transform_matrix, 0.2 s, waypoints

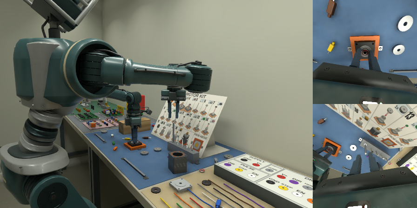R 467 -200 173, -1 -1 -100, 50 -86 1, 22. L 378 -26 38, 1 -1 -100, -50 -87 0, 22. Base. Camera -302 -791 386, 73 66 -16, 67 -74 1
right matrix: 0.863 0.505 -0.012 0.467 0.505 -0.863 -0.013 -0.200 -0.017 0.005 -1.000 0.173; gripper: 0.022
left matrix: 0.866 -0.499 0.006 0.378 -0.499 -0.866 -0.007 -0.026 0.009 0.003 -1.000 0.038; gripper: 0.022
base: 0.000 0.000 0.000

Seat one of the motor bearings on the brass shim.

right matrix: 0.862 0.506 -0.011 0.467 0.506 -0.863 -0.012 -0.200 -0.016 0.004 -1.000 0.173
left matrix: 0.866 -0.499 0.006 0.378 -0.499 -0.866 -0.007 -0.026 0.008 0.003 -1.000 0.038; gripper: 0.033
